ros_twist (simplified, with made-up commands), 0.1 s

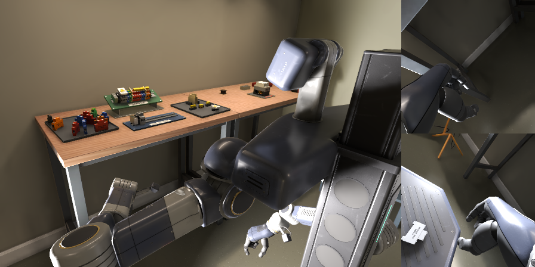R 178 -107 389, -4 9 -100, 75 66 3, 23, tips 15 21 124, 15 73 125, 7 44 75, -9 40 66, -21 39 60. L 467 306 604, 3 -1 -100, -98 21 -3, 23, tips 15 -20 125, 15 -73 126, 6 -44 74, -10 -40 66, -21 -39 59. Base. Camera -220 563 1235, 69 -61 -39, -65 -76 3

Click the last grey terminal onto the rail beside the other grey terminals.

right_twist: {linear: {x: -0.143, y: 0.093, z: -0.161}, angular: {x: 0.03, y: 0.00, z: 0.14}}
right_gripper: {position: 0.023}
right_thumb: {thumb_x: 0.000, thumb_y: 0.000, thumb_z: 0.000}
right_index: {index_x: 0.000, index_y: 0.000, index_z: 0.000}
right_middle: {middle_x: 0.000, middle_y: 0.000, middle_z: 0.000}
right_ring: {ring_x: 0.000, ring_y: 0.000, ring_z: 0.000}
right_little: {little_x: 0.000, little_y: 0.000, little_z: 0.000}
left_twist: {linear: {x: 0.000, y: 0.000, z: 0.000}, angular: {x: 0.00, y: 0.00, z: 0.00}}
left_gripper: {position: 0.024}
left_thumb: {thumb_x: 0.000, thumb_y: 0.000, thumb_z: 0.000}
left_index: {index_x: 0.000, index_y: 0.000, index_z: 0.000}
left_middle: {middle_x: 0.000, middle_y: 0.000, middle_z: 0.000}
left_ring: {ring_x: 0.000, ring_y: 0.000, ring_z: 0.000}
left_little: {little_x: 0.000, little_y: 0.000, little_z: 0.000}
cmd_vel: {linear: {x: 0.000, y: 0.000}, angular: {z: 0.00}}
